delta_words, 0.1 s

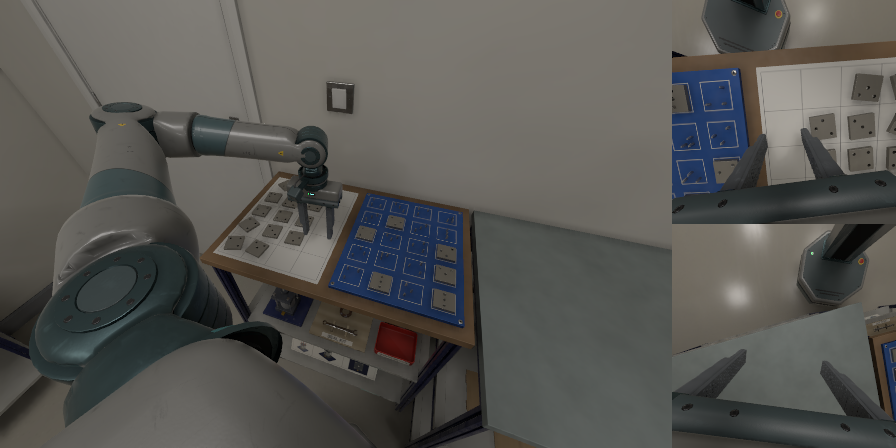R 570 328 16, 0 100 0, -72 0 69, 128. L -52 519 497, 0 100 0, -97 0 25, 58. Base. Head 44 44. Camera 579, 0 70 71, 100 0 0

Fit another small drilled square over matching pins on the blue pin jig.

R right 0 tipaway 0 L left 56 down 10 away 20 ccw 1 B500500500
